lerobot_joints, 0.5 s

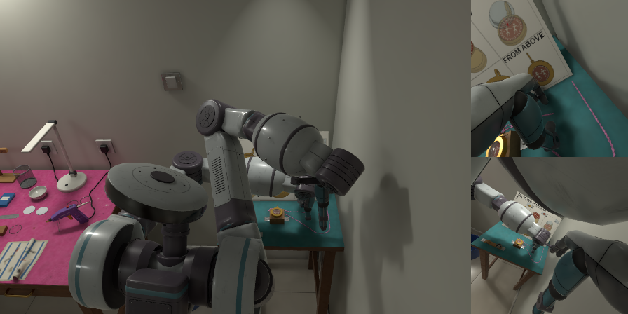R joints 152 -22 55 143 69 116 57, 330 -387 382, 0 0 -100, 100 0 0, 119, tips 21 -14 152, 30 130 154, 6 130 155. L joints 120 -8 -95 84 58 -93 105, 660 -336 5, -14 -2 -99, -97 -20 14, 27, tips 24 -25 133, 25 -91 135, 9 -55 92. Torso joints 318. Base. Camera -445 -343 1145, 77 20 -60, 19 -98 -8
{"right_j1.pos": 152.1, "right_j2.pos": -21.7, "right_j3.pos": 54.8, "right_j4.pos": 142.6, "right_j5.pos": 68.8, "right_j6.pos": 115.8, "right_j7.pos": 56.9, "right_grip.pos": 100, "right_thumb_x.pos": 21.3, "right_thumb_y.pos": -13.6, "right_thumb_z.pos": 151.9, "right_index_x.pos": 30.0, "right_index_y.pos": 129.6, "right_index_z.pos": 153.6, "right_middle_x.pos": 5.7, "right_middle_y.pos": 130.3, "right_middle_z.pos": 154.5, "left_j1.pos": 119.7, "left_j2.pos": -8.3, "left_j3.pos": -95.2, "left_j4.pos": 84.0, "left_j5.pos": 57.9, "left_j6.pos": -92.9, "left_j7.pos": 104.9, "left_grip.pos": 23, "left_thumb_x.pos": 24.1, "left_thumb_y.pos": -25.3, "left_thumb_z.pos": 133.4, "left_index_x.pos": 24.8, "left_index_y.pos": -90.9, "left_index_z.pos": 135.3, "left_middle_x.pos": 8.9, "left_middle_y.pos": -54.9, "left_middle_z.pos": 92.2, "t1.pos": 317.7, "forward.pos": 0.0, "left.pos": 0.0, "turn_left.pos": 0.0}

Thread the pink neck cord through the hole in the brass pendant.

{"right_j1.pos": 152.1, "right_j2.pos": -21.7, "right_j3.pos": 54.7, "right_j4.pos": 142.6, "right_j5.pos": 68.8, "right_j6.pos": 115.8, "right_j7.pos": 56.9, "right_grip.pos": 100, "right_thumb_x.pos": 21.2, "right_thumb_y.pos": -13.5, "right_thumb_z.pos": 151.9, "right_index_x.pos": 30.0, "right_index_y.pos": 129.5, "right_index_z.pos": 153.6, "right_middle_x.pos": 5.7, "right_middle_y.pos": 130.2, "right_middle_z.pos": 154.5, "left_j1.pos": 121.3, "left_j2.pos": -7.8, "left_j3.pos": -92.8, "left_j4.pos": 84.7, "left_j5.pos": 59.4, "left_j6.pos": -94.9, "left_j7.pos": 103.9, "left_grip.pos": 23, "left_thumb_x.pos": 24.1, "left_thumb_y.pos": -25.0, "left_thumb_z.pos": 133.4, "left_index_x.pos": 24.4, "left_index_y.pos": -90.8, "left_index_z.pos": 135.6, "left_middle_x.pos": 9.0, "left_middle_y.pos": -54.9, "left_middle_z.pos": 92.4, "t1.pos": 317.7, "forward.pos": -0.1, "left.pos": -0.1, "turn_left.pos": 0.0}
